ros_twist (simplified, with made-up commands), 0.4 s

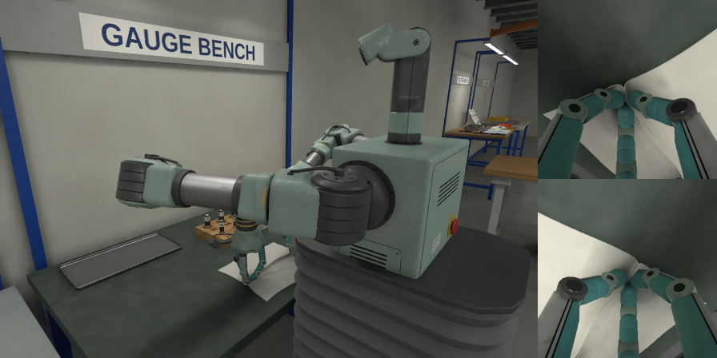R 369 -113 877, -1 0 -100, -100 3 1, 4, tips 0 -10 147, 8 7 147, -8 7 147. L 376 93 877, 0 -1 -100, 100 -3 0, 5, tips 0 9 146, 9 -7 147, -8 -7 147. Base. Camera -191 641 1372, 64 -72 -26, -75 -67 0

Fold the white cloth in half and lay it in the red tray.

right_twist: {linear: {x: -0.001, y: 0.002, z: 0.030}, angular: {x: 0.00, y: 0.00, z: 0.00}}
right_gripper: {position: 0.000}
right_thumb: {thumb_x: 0.000, thumb_y: 0.000, thumb_z: 0.000}
right_index: {index_x: 0.000, index_y: 0.000, index_z: 0.000}
right_middle: {middle_x: 0.000, middle_y: 0.000, middle_z: 0.000}
left_twist: {linear: {x: 0.000, y: 0.001, z: 0.029}, angular: {x: 0.00, y: -0.02, z: 0.00}}
left_gripper: {position: 0.000}
left_thumb: {thumb_x: 0.000, thumb_y: 0.000, thumb_z: 0.000}
left_index: {index_x: 0.000, index_y: 0.000, index_z: 0.000}
left_middle: {middle_x: 0.000, middle_y: 0.000, middle_z: 0.000}
cmd_vel: {linear: {x: 0.000, y: 0.000}, angular: {z: 0.000}}
